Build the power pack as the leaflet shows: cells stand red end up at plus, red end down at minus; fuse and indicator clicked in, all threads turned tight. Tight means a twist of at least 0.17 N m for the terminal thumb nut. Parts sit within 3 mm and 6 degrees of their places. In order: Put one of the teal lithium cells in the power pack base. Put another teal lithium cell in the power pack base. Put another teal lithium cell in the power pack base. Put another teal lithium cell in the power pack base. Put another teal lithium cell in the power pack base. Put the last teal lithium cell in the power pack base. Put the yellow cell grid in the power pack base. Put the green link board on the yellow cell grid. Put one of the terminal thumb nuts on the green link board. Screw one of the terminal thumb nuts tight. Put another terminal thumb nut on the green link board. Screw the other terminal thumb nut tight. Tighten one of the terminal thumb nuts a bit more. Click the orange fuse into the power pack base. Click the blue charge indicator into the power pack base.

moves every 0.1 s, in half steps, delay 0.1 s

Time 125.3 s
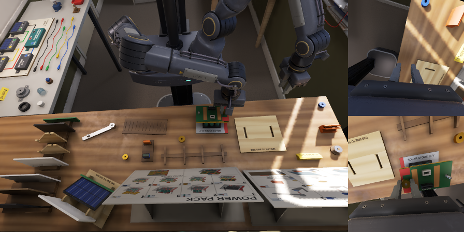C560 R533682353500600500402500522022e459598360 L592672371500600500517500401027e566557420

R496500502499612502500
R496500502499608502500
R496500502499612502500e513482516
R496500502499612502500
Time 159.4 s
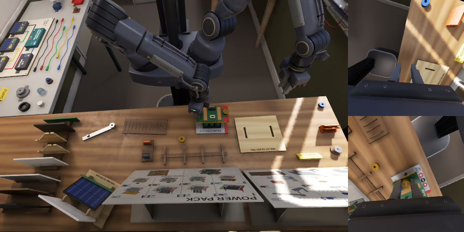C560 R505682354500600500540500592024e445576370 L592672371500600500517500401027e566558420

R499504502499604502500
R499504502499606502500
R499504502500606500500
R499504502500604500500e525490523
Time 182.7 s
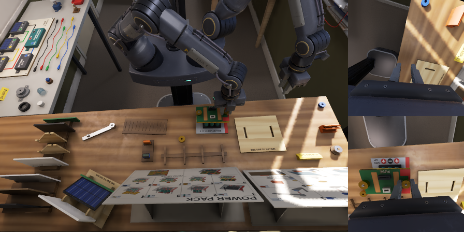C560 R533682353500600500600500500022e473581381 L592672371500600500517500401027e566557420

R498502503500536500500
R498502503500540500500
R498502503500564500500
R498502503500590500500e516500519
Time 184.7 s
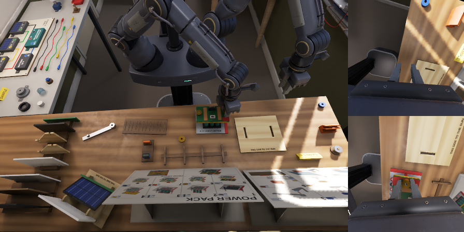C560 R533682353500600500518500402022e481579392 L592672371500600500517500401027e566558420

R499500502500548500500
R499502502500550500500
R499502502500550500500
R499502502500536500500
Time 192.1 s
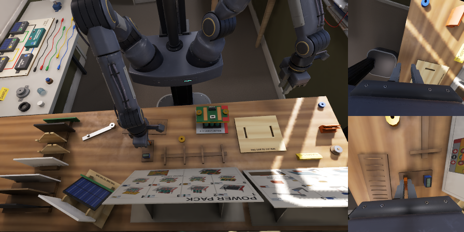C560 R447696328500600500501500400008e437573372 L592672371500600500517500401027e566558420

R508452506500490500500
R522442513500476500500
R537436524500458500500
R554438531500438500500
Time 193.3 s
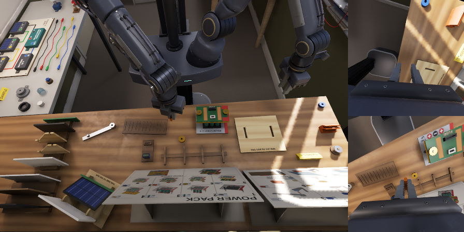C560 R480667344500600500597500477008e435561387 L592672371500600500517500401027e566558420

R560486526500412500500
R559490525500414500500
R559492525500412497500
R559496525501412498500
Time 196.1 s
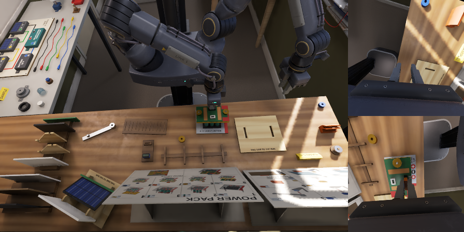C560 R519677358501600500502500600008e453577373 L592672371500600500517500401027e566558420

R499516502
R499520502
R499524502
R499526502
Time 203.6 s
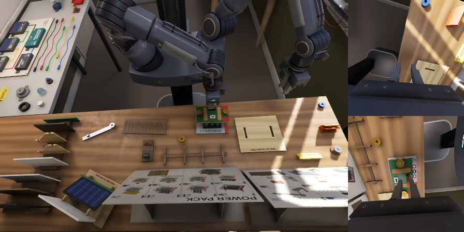C560 R516671356501600499503501600019e449573375 L592672371500600500517500401027e566558420

R407494444502498501500
R400504441
R398508440500498500500
R398514440
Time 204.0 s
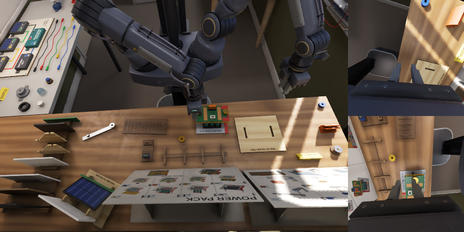C560 R498669344501600500501500600030e435572373 L592672371500600500517500401027e566558420

R398518440500498500500
R395524440
R401528442500498500500
R403532443
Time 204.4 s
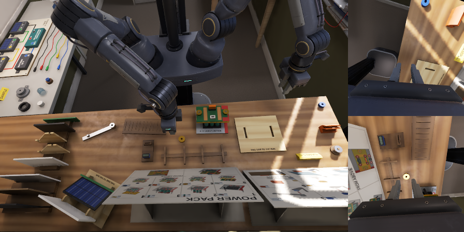C560 R475673330501600500500500600030e421574371 L592672371500600500517500401027e566558420

R403534446499498502500
R412532452
R426528459500498500500
R449520471
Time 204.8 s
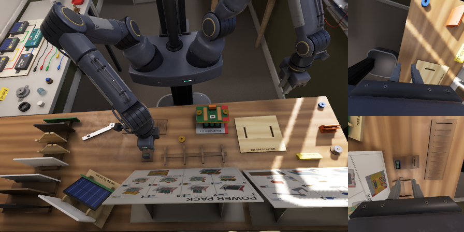C560 R455680318500600500498500600030e412579368 L592672371500600500517500401027e566558420

R467512484
R486504495
R497500500
hold
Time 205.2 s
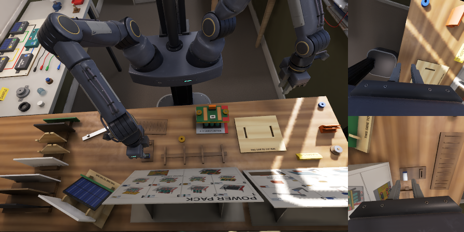C560 R447684314501600500498500600030e408582367 L592672371500600500517500401027e566558420

hold
hold
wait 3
R499504502
R500512500500504500500
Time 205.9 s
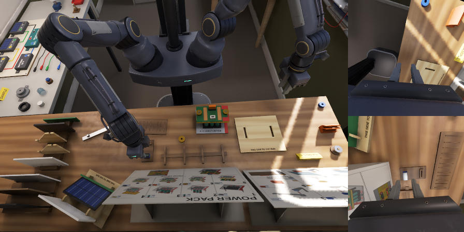C560 R447684314501600500498500600030e409582367 L592672371500600500517500401027e566558420

R498524499500506500500
R498532499
R498536499500504500500e499522484
R498534499e499522484
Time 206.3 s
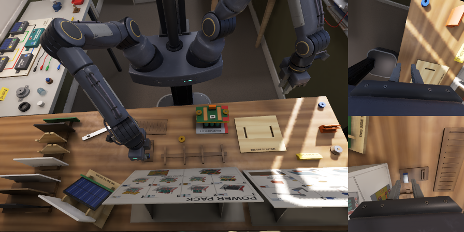C560 R447690313501600501501499600030e409585365 L592672371500600500517500401027e566558420

R499528502e501516488
R498520503e503512492
R499512502e501508496
R499508502
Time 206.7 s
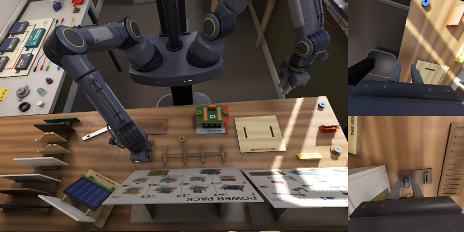C560 R447696313501600501502499600030e410588362 L592672371500600500517500401027e566558420

hold
hold
R499498502497500500470
hold
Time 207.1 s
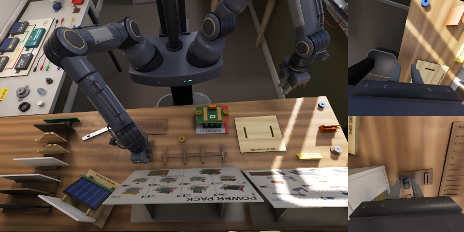C560 R447697313500600500502500600030e410589362 L592672371500600500517500401027e566558420

R499498502500500500500
hold
hold
hold
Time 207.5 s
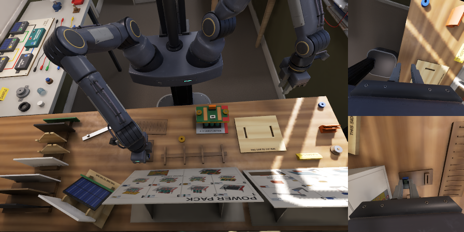C560 R447696313500600500502500600015e410589362 L592672371500600500517500401027e566558420

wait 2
R500494503
R500484503
R502468504
R509454509
R526442516
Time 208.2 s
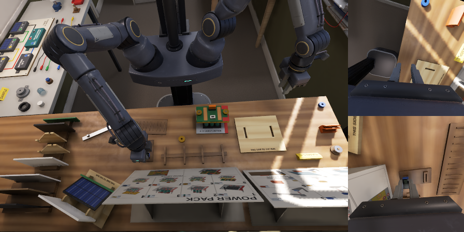C560 R448693313500600500502500600015e410587363 L592672371500600500517500401027e566558420

R545436527
R568440539
R586446549500502500500
R597452554
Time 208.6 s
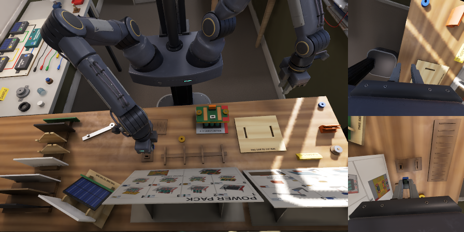C560 R457680318500600500502500600015e413579368 L592672371500600500517500401027e566558420

R599458554
R602462553
R603464552
R604470550
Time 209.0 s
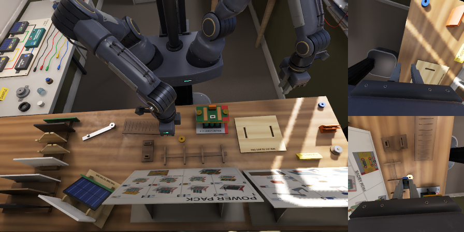C560 R480671330500600500503500600015e425574371 L592672371500600500517500401027e566558420

R606478551
R606488551
R603500549
R584510540e561522494
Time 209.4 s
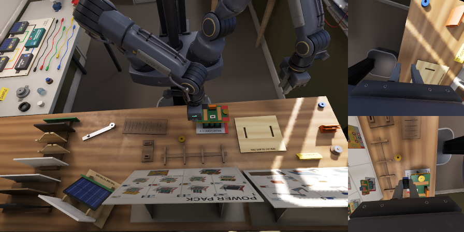C560 R500666339500600500503500600015e440573372 L592672371500600500517500401027e566558420

R566516532e549522493
R539514518
R517510510
R505506506
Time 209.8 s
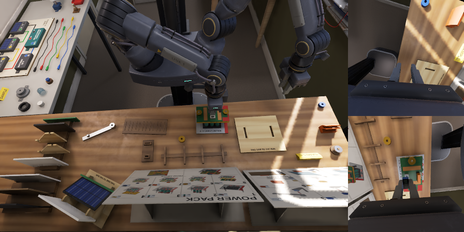C560 R519669347500600500503500600015e451577372 L592672371500600500517500401027e566558420

hold
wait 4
R497498500
hold
hold
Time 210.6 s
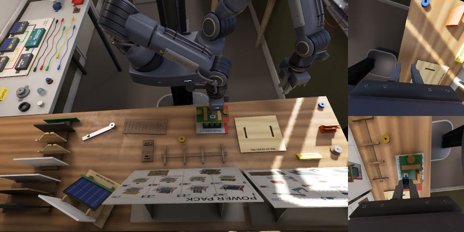C560 R519670348500600500502500600015e452578372 L592672371500600500517500401027e566558420

R496498502
hold
hold
R499504502
R499510502
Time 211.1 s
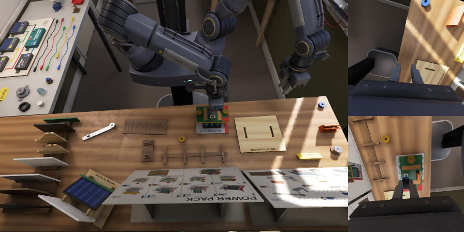C560 R519670348500600500503500600015e452578372 L592672371500600500517500401027e566558420

R499518502
R498524503
R498524503
R499524502
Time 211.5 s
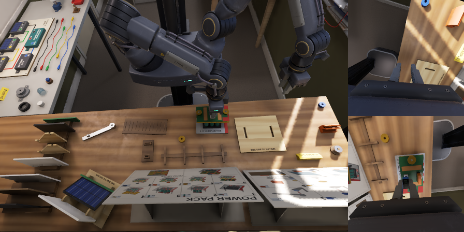C560 R519674348500600500502500600015e453579371 L592672371500600500517500401027e566558420

R499520502
R497514500
R497512500
R499512502
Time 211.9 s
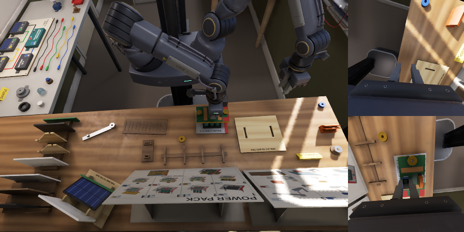C560 R519678348500600500502500600015e454581370 L592672371500600500517500401027e566558420

R497516500
R497520500
R497510500
R497510500
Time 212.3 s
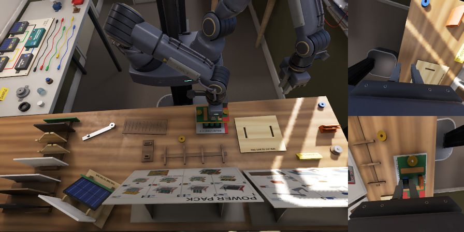C560 R519680348500600500502500600015e455582369 L592672371500600500517500401027e566558420

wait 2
R497502500
R497496500
R496494502
hold
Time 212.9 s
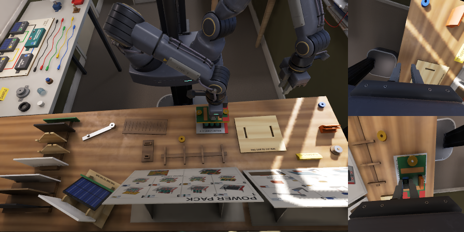C560 R519680348500600500502500600015e455582369 L592672371500600500517500401027e566558420

hold
hold
hold
R498498503
hold
hold
hold
R499498502
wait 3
R499498502500500500511
hold
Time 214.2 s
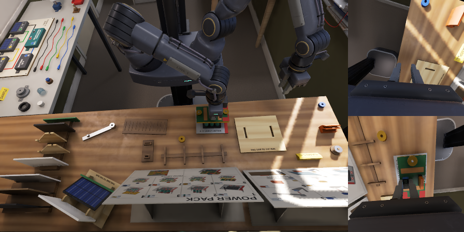C560 R519680348500600500503500600015e455581369 L592672371500600500517500401027e566558420

hold
hold
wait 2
R496498502
R496492502
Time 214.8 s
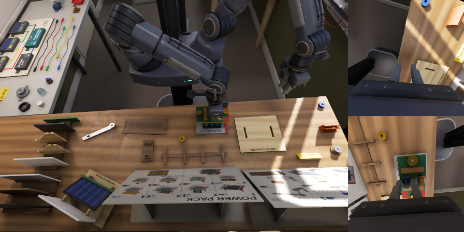C560 R520680348500600500502500600026e455582369 L592672371500600500517500401027e566558420

R496482502
R499470502
R499458502500500500534
R497444500
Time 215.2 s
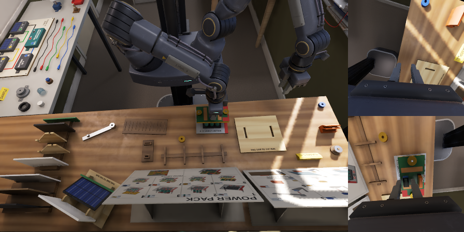C560 R519676348500600500502500600026e454580370 L592672371500600500517500401027e566558420

R496434502
R498434503
R499440502
R499458502
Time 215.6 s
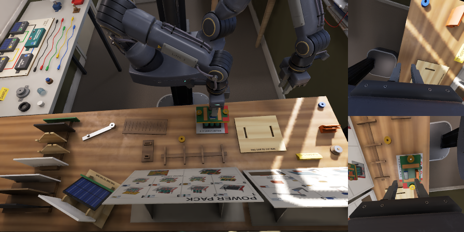C560 R519663348500600500502500600053e451575374 L592672371500600500517500401027e566558420

R497476500
R496488502
hold
hold
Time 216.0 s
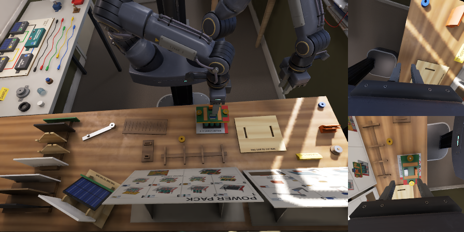C560 R519657348500600500502500600060e450573375 L592672371500600500517500401027e566558420

hold
hold
hold
hold
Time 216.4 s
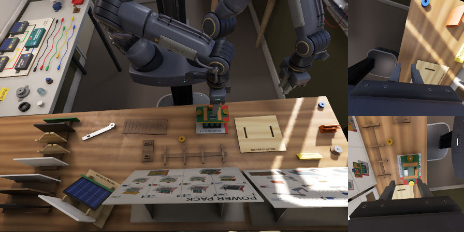C560 R519657348500600500502500600060e450573375 L592672371500600500517500401027e566558420

hold
hold
hold
hold
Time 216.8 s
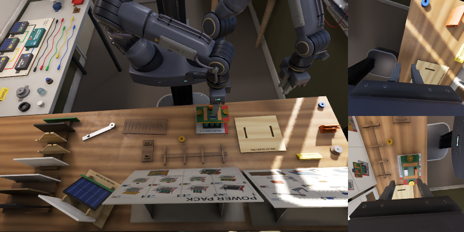C560 R519657348500600500502500600060e450573375 L592672371500600500517500401027e566558420

done
